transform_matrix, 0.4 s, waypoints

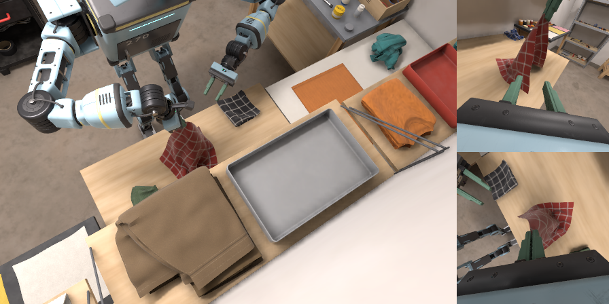R 492 -74 1022, 10 37 -92, 96 -27 -1, 2. L 400 110 932, 45 -83 -33, -87 -49 1, 43. Base. Camera 921 -271 1988, -25 27 -93, 53 84 10
right matrix: 0.249 0.964 0.097 0.492 0.890 -0.268 0.368 -0.074 0.381 -0.005 -0.925 1.022; gripper: 0.002
left matrix: 0.169 -0.874 0.455 0.400 -0.289 -0.485 -0.825 0.110 0.942 0.008 -0.335 0.932; gripper: 0.043
base: 0.000 0.000 0.000

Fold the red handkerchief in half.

right matrix: 0.129 0.990 0.060 0.467 0.880 -0.142 0.453 -0.073 0.457 -0.005 -0.889 1.102; gripper: 0.001
left matrix: 0.170 -0.874 0.455 0.400 -0.289 -0.485 -0.825 0.110 0.942 0.009 -0.335 0.931
